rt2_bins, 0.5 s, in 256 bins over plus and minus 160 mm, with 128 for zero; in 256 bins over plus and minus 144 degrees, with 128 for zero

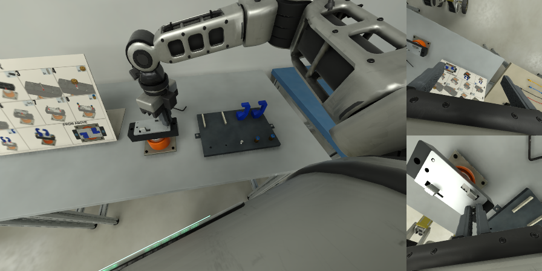R 429 -36 124, 0 0 -100, 67 -75 0, 9. L 324 392 495, 0 0 -100, 0 100 0, 110. Base. Head -23 54. Camera 106 -29 458, 54 -23 -81, -39 -92 0

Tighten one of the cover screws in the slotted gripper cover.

0 128 127 128 128 128 71 255 128 128 128 128 128 128 0 128 128 128 128 128
